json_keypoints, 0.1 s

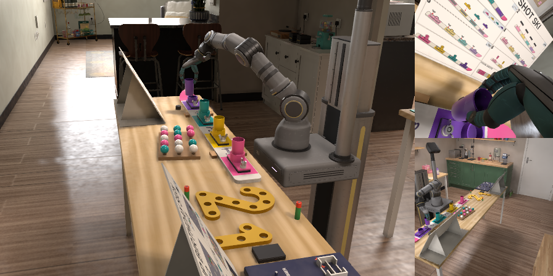R 353 -470 144, 0 1 -100, 90 -44 -1, 35, tips 13 15 104, 18 62 105, 3 63 105. Base. Camera 781 1327 589, -26 -89 -36, -96 27 2
{"arm": {"points": [353.2, -471.4, 263.6, 327.9, -458.4, 143.8, 377.4, -482.5, 143.4], "thumb": [12.6, 14.8, 104.3], "index": [18.2, 62.2, 105.1], "middle": [3.0, 62.7, 105.0]}, "base": [0.0, 0.0, 0.000]}

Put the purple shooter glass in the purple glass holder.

{"arm": {"points": [325.9, -522.3, 256.1, 308.1, -512.3, 136.1, 343.2, -532.7, 136.0], "thumb": [13.6, 25.8, 102.3], "index": [17.9, 55.7, 104.0], "middle": [3.1, 58.7, 104.0]}}
